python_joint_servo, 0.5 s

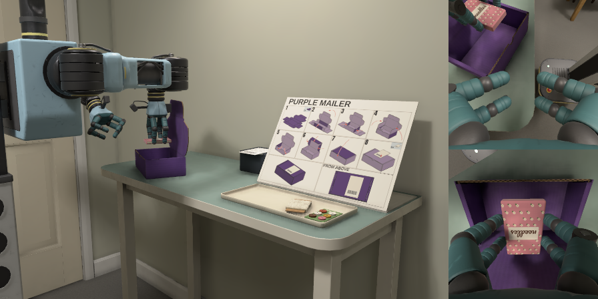R joints 90 -5 -90 66 90 -90 2, 469 96 918, 0 0 -100, 36 93 0, 49, tips 19 -32 131, 19 33 131, -19 33 131, -19 -33 131. L joints 100 94 -113 120 130 -60 13, 372 241 921, 5 -74 -67, -100 -6 0, 30, tips 19 23 109, 19 -23 109, -19 -23 109, -19 23 109. Torso joints 652. Base. Camera -304 -1105 1126, 66 73 -17, 74 -67 0
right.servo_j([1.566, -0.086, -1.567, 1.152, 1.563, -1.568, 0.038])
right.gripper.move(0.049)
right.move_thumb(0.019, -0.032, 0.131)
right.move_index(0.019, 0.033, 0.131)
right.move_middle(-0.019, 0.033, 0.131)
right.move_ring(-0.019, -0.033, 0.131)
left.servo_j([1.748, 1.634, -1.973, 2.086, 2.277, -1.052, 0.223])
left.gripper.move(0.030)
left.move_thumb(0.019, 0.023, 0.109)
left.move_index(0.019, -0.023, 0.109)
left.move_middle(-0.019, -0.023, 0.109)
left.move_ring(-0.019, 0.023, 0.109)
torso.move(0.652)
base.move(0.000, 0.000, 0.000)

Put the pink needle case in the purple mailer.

right.servo_j([1.446, -0.099, -1.637, 1.113, 1.481, -1.464, 0.022])
right.gripper.move(0.034)
right.move_thumb(0.019, -0.020, 0.128)
right.move_index(0.019, 0.013, 0.126)
right.move_middle(-0.019, 0.014, 0.127)
right.move_ring(-0.019, -0.014, 0.127)
